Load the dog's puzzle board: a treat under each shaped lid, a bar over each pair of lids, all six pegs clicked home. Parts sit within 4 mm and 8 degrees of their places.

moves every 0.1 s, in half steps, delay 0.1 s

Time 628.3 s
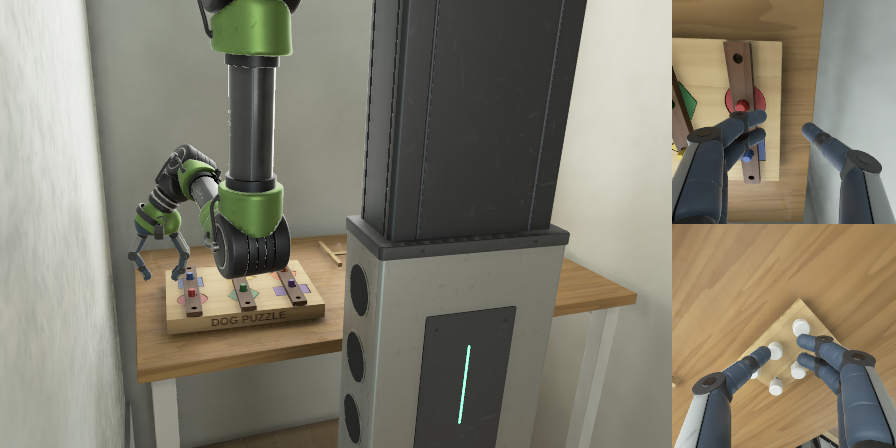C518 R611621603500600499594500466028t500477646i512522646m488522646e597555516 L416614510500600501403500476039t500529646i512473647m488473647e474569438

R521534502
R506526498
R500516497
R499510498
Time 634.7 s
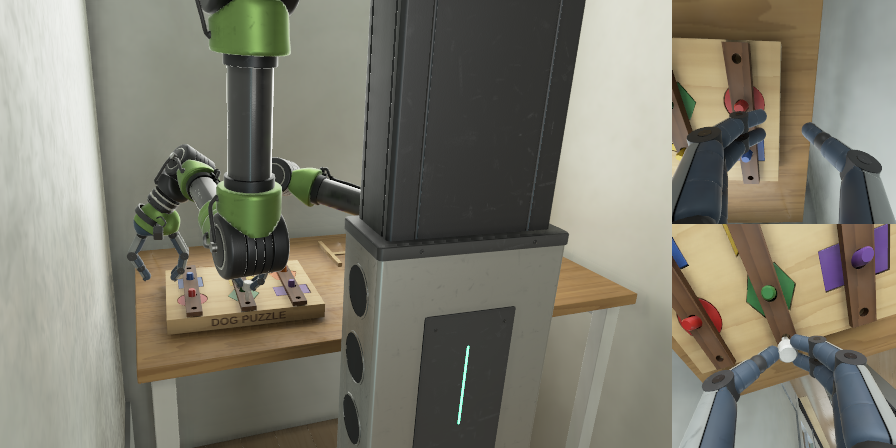C518 R461616506501600500600499506011t500487644i512515646m488516646e559567477 L415614510500600501403500476039t500529646i512473647m488473647e474569438

R497508500499498488500
R499514498500500490500
R500520500
R502524499
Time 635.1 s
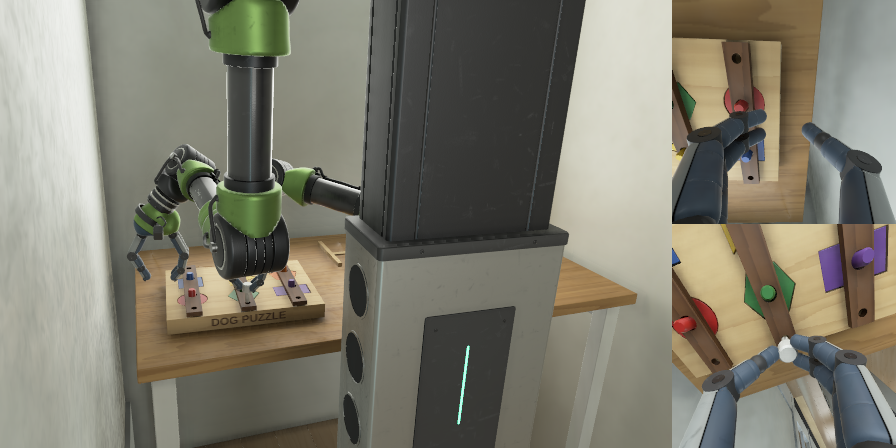C518 R461617506506600499600494506011t500487644i512515646m488516646e556566478 L415614510500600501403500476039t500529646i512473647m488473647e474569438

R502526499
R503528498
R504530499
R503528500
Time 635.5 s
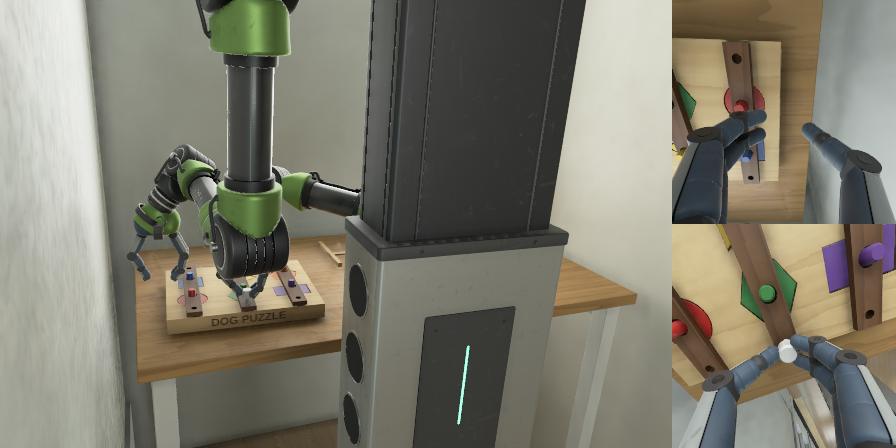C518 R460621506507600500600493506011t500487644i512515646m488516646e555566478 L416614510500600501403500476039t500529646i512473647m488473647e474569438

R504526499
R504526499
hold
hold
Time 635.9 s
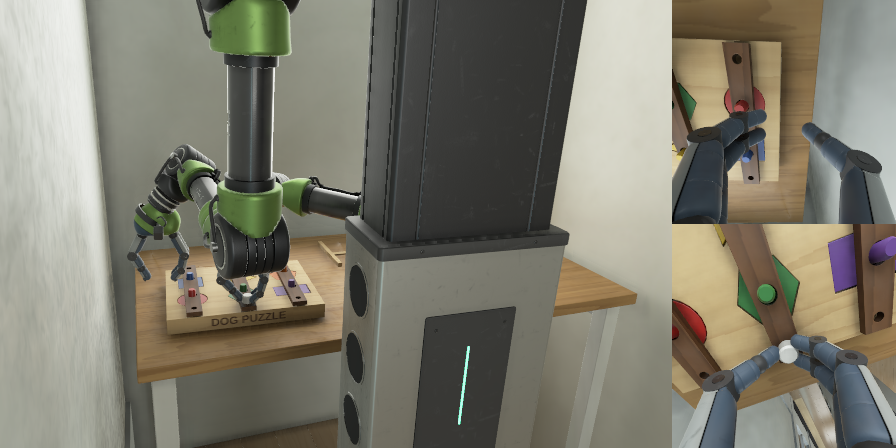C518 R460624506507600500600493506011t500488644i512516646m488517646e555566478 L416614510500600501403500476039t500529646i512473647m488473647e474569438

hold
R504510499t500510496i500490497m500489497 Lt500495500i500504500m500505500
R504506499t500504499i500497499m500496499 Lt500497499i500503499m500504499
R504500499t500499500i500501500m500501500 Lt500491498i500507499m500508498
Rt500498500i500502500m500502500 Lt500498499i500501499m500503499
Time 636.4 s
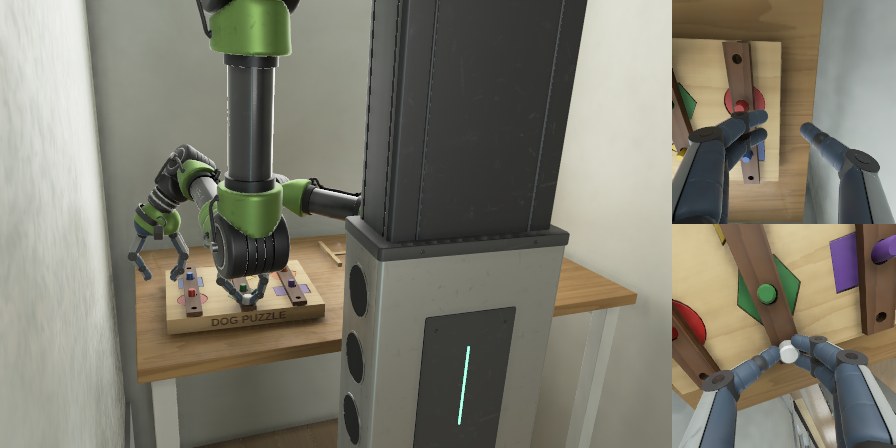C518 R460624506507600500600493506012t500488643i512516646m488517646e555566478 L416614510500600501403500476033t500526646i512475647m488475647e474569438

R504500499t500497500i500503500m500503500 Lt500493498i500505499m500506499
R504492499t500497500i500503500m500503500 Lt500501501i500500501m500499501
R504482499t500497500i500503500 L506498498t500497500i500503500m500502500
R507468500i500501500m500501500 L516498505498502501500t500503502i500499501m500498501
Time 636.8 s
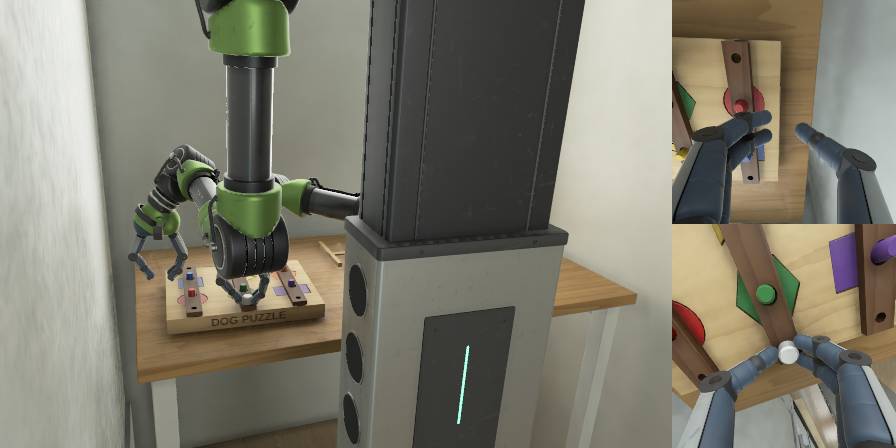C518 R460624506507600500600493506018t500485644i512519646m488521646e555566478 L415614510500600501403500476023t500520644i512479646m488480646e474569438

R515456504t500496501 L530498513498504501500t500502501
R542452513t500496501 L546498521500506500500
R576452525t500496501i500501500 L562498529500508500500
R606460535501500502500t500497501 L584498539500510500500m500499500
